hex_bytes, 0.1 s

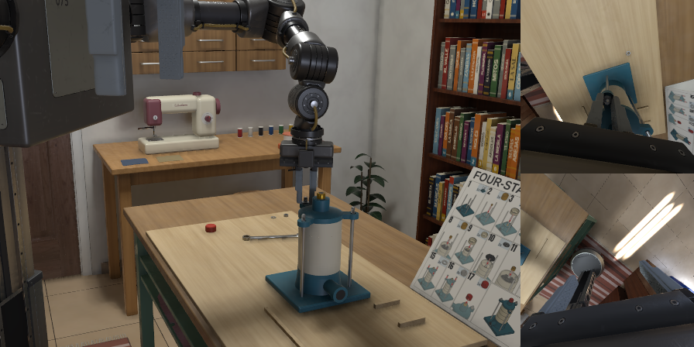R -94 42 477, 0 100 0, -22 0 -98, 110. L 100 375 1199, 0 100 0, 99 0 -11, 15. Base. Camera 579, 0 26 97, 100 0 0

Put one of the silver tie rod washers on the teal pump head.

80080080080080080000080180D806800800800B97800800800
